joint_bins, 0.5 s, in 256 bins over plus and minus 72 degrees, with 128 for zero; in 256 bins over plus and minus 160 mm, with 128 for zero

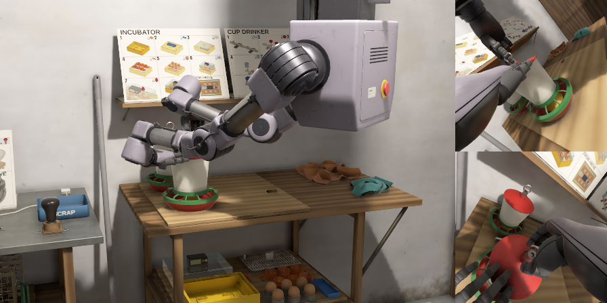R joints 46 -17 62 -47 -93 63, 658 -204 250, 0 0 -100, 49 -87 0, 37, tips 15 21 125, 23 72 126, 5 73 125, -12 42 62, -27 38 58. L joints 47 -14 44 53 -74 -86, 638 -73 147, 14 -45 -88, -6 88 -46, 30, tips 55 -104 74, 30 -143 97, 5 -154 101, -20 -145 97, -44 -122 85. Torso joints 547. Base. Camera -566 1372 641, 54 -81 -21, -83 -56 0

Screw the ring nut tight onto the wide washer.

116 142 165 192 137 26 98 128 128 128 128 128 128 128 128 128 128 128 128 128 128 128 128 128 128 128 128 128 39 128 128 128 128 128 128 128 128 128 128 128 128 128 128 128 128 128 128 128
